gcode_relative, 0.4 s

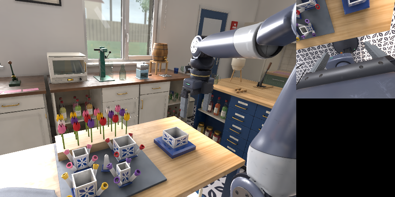R 358 -111 306, -1 0 -100, -2 -100 1, 110. Base. Camera -6 386 553, 75 -57 -34, -59 -80 5

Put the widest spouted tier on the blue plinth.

G91 G1 X77.5 Y45.6 Z-54.6 A0.0 B-0.1 C-1.5 S110.0
